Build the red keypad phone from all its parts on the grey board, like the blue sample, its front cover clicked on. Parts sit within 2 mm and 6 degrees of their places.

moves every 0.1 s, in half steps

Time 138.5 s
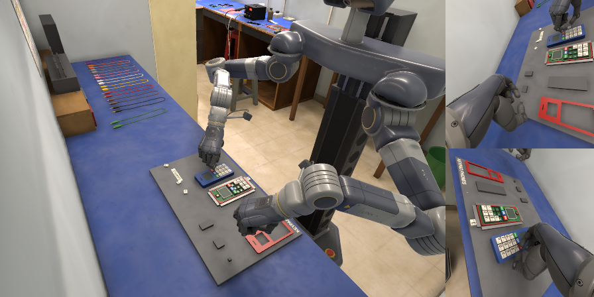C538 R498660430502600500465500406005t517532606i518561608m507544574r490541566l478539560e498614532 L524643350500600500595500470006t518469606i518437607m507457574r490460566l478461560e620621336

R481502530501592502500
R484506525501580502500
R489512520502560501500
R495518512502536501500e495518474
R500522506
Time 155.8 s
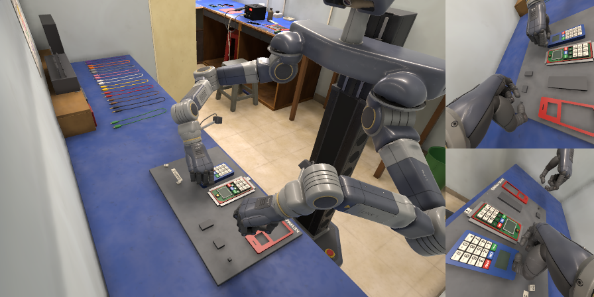C538 R489660408502600501537500407008t517531606i518563608m506544574r490540566l479539559e488613505 L524643350500600500595500470006t518469606i518437607m507457574r490460566l478461560e620621336

R449498510499584502500
R449498510499584502500e503482534
R447500512500584500500e499476519
R447500510500584500500e497482503
R449502510501584502500e495492491
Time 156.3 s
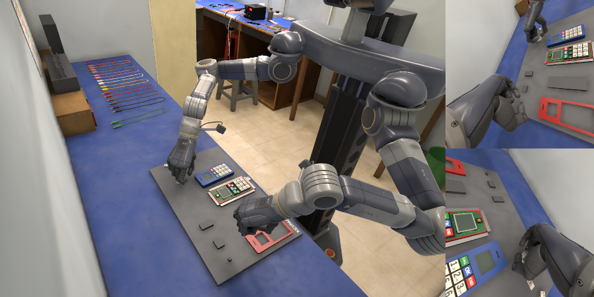C538 R476660410501600500466500406008t517531606i518563608m506544574r490540566l479539559e488608514 L524643350500600500595500470006t518469606i518437607m507457574r490460566l478461560e620621336

R455504508501574502500e495500481
R466510505501556502500
R480518503501534502500
R492520502500514500500
R499516504500504500500
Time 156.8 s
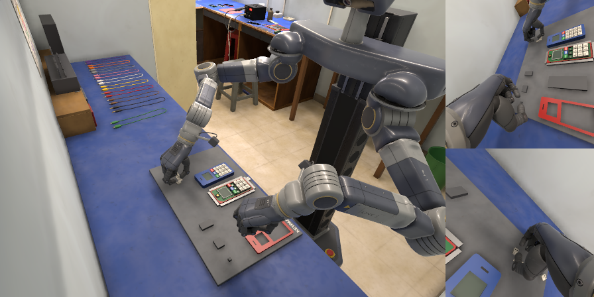C538 R467664411501600499429500430008t517531606i518563608m506544574r490540566l479539559e488611510 L524643350500600500595500470006t518469606i518437607m507457574r490460566l478461560e620621336

R503508503
R502502501
hold
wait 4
R502502501
R504506501
